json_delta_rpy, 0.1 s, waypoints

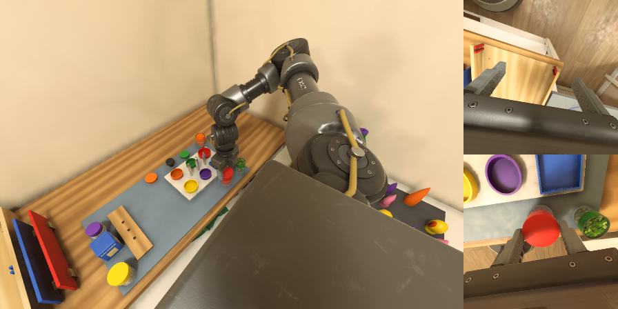R 370 -402 876, 0 0 -100, 0 -100 0, 58. L 334 476 1081, 0 0 -100, 0 100 0, 110. Base. Head -54 48. Camera 97 -64 1457, 39 -55 -74, -81 -58 0

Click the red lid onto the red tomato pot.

{"right": {"position": {"x": 0.0, "y": -0.1, "z": -6.0}, "rotation": {"roll": 0.0, "pitch": 0.0, "yaw": 0.6}, "grip": 0.41}, "left": {"position": {"x": 0.3, "y": 0.4, "z": -0.5}}, "head": {"pan": 0.8, "tilt": 0.0}}
